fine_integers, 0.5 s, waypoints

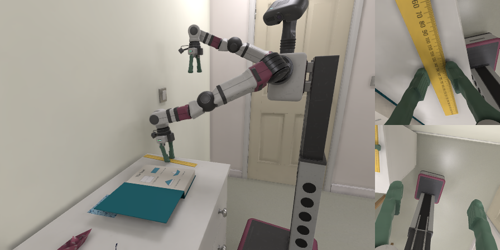R 525 15 424, 0 0 -100, 0 -100 0, 100. L 506 355 17, -17 -1 -99, 4 -100 0, 27. Camera -23 1099 428, 47 -84 -26, -87 -48 -3
52474,1544,42427,31415,-2,13,10000,50594,35539,1671,31231,653,-2676,2729

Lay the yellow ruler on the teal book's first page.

52697,1651,42320,31414,9,-1,10000,50151,37163,6648,31237,485,-2804,2152
